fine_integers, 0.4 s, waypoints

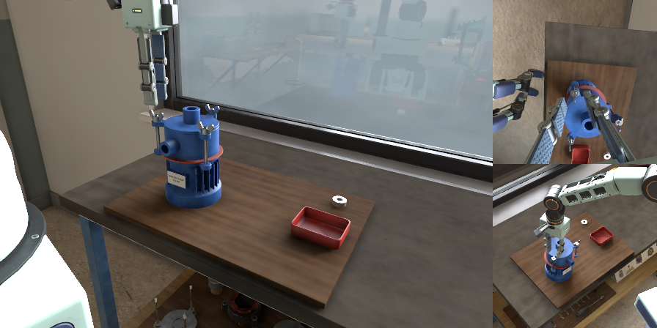R 415 356 251, 0 0 -100, 81 58 0, 36. Base. Camera 58 -273 423, 64 64 -42, 72 -69 4
41501,35625,25080,14393,27901,55,3607,0,0,0

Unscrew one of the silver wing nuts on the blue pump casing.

41419,35909,21211,12729,28704,137,806,5,3,0
